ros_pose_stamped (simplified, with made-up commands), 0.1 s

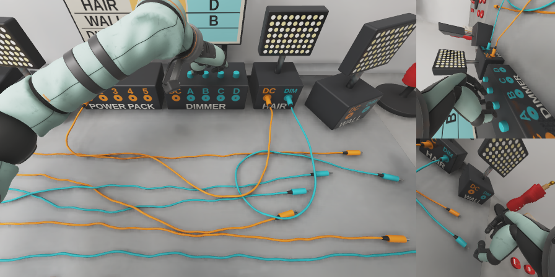R 439 -415 874, -1 0 -100, 95 -31 -1, 10, tips 15 23 91, 15 56 91, 6 36 63. L 672 -2 916, 55 15 -82, -25 97 0, 8, tips 15 -24 90, 15 -54 92, 6 -36 62. Base. Head 0 34. Camera 244 -5 1203, 61 0 -79, 0 -100 0
right_pose: {position: {x: 0.4385, y: -0.4147, z: 0.8739}, orientation: {x: -0.809, y: -0.588, z: 0.001, w: 0.003}}
right_gripper: {position: 0.0104}
right_thumb: {thumb_x: 0.0147, thumb_y: 0.0231, thumb_z: 0.0907}
right_index: {index_x: 0.0146, index_y: 0.0561, index_z: 0.0912}
right_middle: {middle_x: 0.0055, middle_y: 0.0362, middle_z: 0.0627}
left_pose: {position: {x: 0.6718, y: -0.0023, z: 0.9161}, orientation: {x: -0.121, y: 0.947, z: 0.040, w: 0.296}}
left_gripper: {position: 0.0082}
left_thumb: {thumb_x: 0.0148, thumb_y: -0.0244, thumb_z: 0.0904}
left_index: {index_x: 0.0150, index_y: -0.0544, index_z: 0.0917}
left_middle: {middle_x: 0.0055, middle_y: -0.0361, middle_z: 0.0620}
base: {forward: 0.0000, left: 0.0000, turn_left: 0.000}
head: {pan: -0.002, tilt: 0.592}

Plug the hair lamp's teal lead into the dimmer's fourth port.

right_pose: {position: {x: 0.4391, y: -0.4098, z: 0.8709}, orientation: {x: -0.809, y: -0.588, z: 0.002, w: 0.002}}
right_gripper: {position: 0.0106}
right_thumb: {thumb_x: 0.0150, thumb_y: 0.0229, thumb_z: 0.0902}
right_index: {index_x: 0.0145, index_y: 0.0562, index_z: 0.0912}
right_middle: {middle_x: 0.0055, middle_y: 0.0362, middle_z: 0.0629}
left_pose: {position: {x: 0.6719, y: 0.0010, z: 0.9160}, orientation: {x: -0.122, y: 0.947, z: 0.039, w: 0.295}}
left_gripper: {position: 0.0083}
left_thumb: {thumb_x: 0.0146, thumb_y: -0.0247, thumb_z: 0.0908}
left_index: {index_x: 0.0149, index_y: -0.0537, index_z: 0.0918}
left_middle: {middle_x: 0.0055, middle_y: -0.0361, middle_z: 0.0622}
head: {pan: -0.005, tilt: 0.589}
